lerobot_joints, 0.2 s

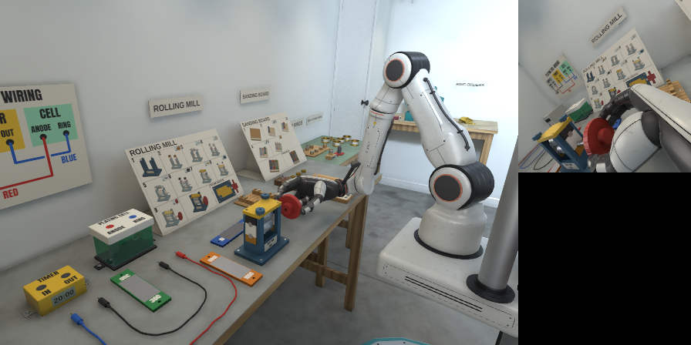R joints 18 31 138 74 97 -125, 488 162 86, -6 96 -26, 98 10 15, 70, tips 20 21 177, 34 111 178, 8 112 178, -15 61 79, -31 59 72. Torso joints 498. Base. Camera -59 928 527, 63 -70 -33, -74 -67 0
{"j1.pos": 18.2, "j2.pos": 31.1, "j3.pos": 138.0, "j4.pos": 74.1, "j5.pos": 96.8, "j6.pos": -124.7, "grip.pos": 51, "thumb_x.pos": 20.4, "thumb_y.pos": 20.8, "thumb_z.pos": 176.6, "index_x.pos": 34.5, "index_y.pos": 111.4, "index_z.pos": 177.8, "middle_x.pos": 8.0, "middle_y.pos": 112.2, "middle_z.pos": 177.9, "ring_x.pos": -14.7, "ring_y.pos": 60.9, "ring_z.pos": 79.2, "little_x.pos": -31.0, "little_y.pos": 59.1, "little_z.pos": 72.2, "t1.pos": 498.5, "forward.pos": 0.0, "left.pos": 0.0, "turn_left.pos": 0.0}

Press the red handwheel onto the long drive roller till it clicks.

{"j1.pos": 15.3, "j2.pos": 33.9, "j3.pos": 137.8, "j4.pos": 75.9, "j5.pos": 99.3, "j6.pos": -127.4, "grip.pos": 40, "thumb_x.pos": 24.8, "thumb_y.pos": 69.6, "thumb_z.pos": 163.4, "index_x.pos": 31.1, "index_y.pos": 87.1, "index_z.pos": 174.0, "middle_x.pos": 7.9, "middle_y.pos": 86.8, "middle_z.pos": 171.1, "ring_x.pos": -15.1, "ring_y.pos": 61.5, "ring_z.pos": 78.7, "little_x.pos": -30.3, "little_y.pos": 59.0, "little_z.pos": 72.2, "t1.pos": 498.5, "forward.pos": 0.1, "left.pos": 0.0, "turn_left.pos": 0.0}
